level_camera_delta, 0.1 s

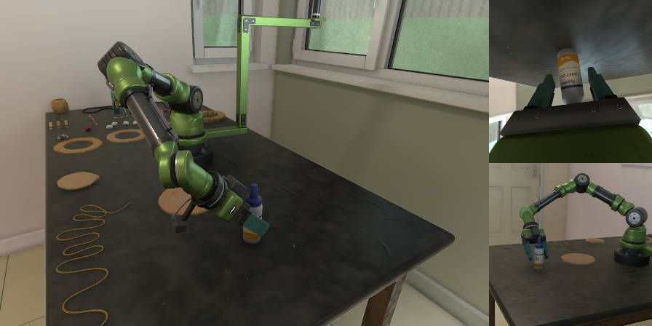R 26 370 523, 60 70 38, -53 0 85, 64. Camera 424, 1 42 91, 100 -3 0

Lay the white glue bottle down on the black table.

R500500500499500500471
